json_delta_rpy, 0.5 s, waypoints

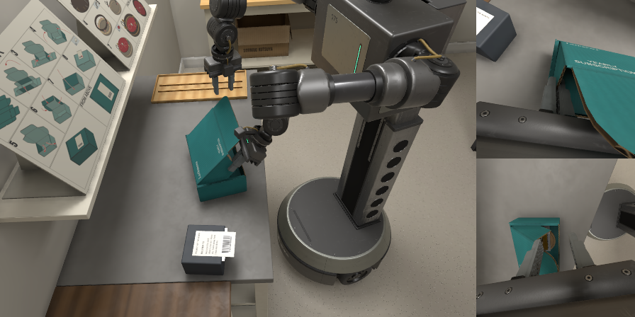R 456 -164 241, 6 -5 -100, -99 -14 -5, 43. L 515 81 130, 67 -5 -74, -10 -99 -2, 2. Base. Camera 677 764 943, -17 -65 -74, -95 32 -6

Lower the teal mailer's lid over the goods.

{"right": {"position": {"x": -3.2, "y": 1.8, "z": 5.5}, "rotation": {"roll": 2.7, "pitch": 3.2, "yaw": -12.4}}, "left": {"position": {"x": 0.0, "y": 0.4, "z": -1.5}, "rotation": {"roll": -0.1, "pitch": 0.5, "yaw": 0.0}, "grip": 0.00}}
